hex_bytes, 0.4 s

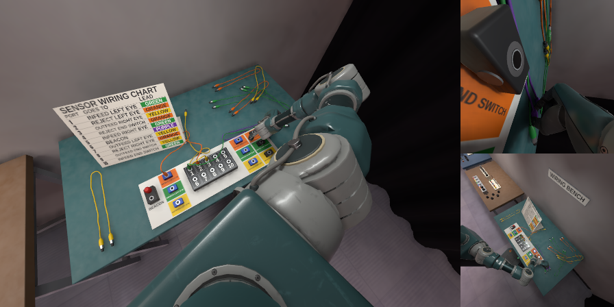R 265 707 543, 74 64 21, -21 -7 97, 1, tips 12 36 124, 17 59 126, 6 44 67, -10 40 59, -21 40 53. Base. Head -44 64. Camera 720, 0 90 44, 100 0 0

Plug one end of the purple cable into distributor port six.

6EC7F46EC7FF81E801FFF80683A7D88097C37D380180F7D27F58147E87FC80D7F3800800800800800
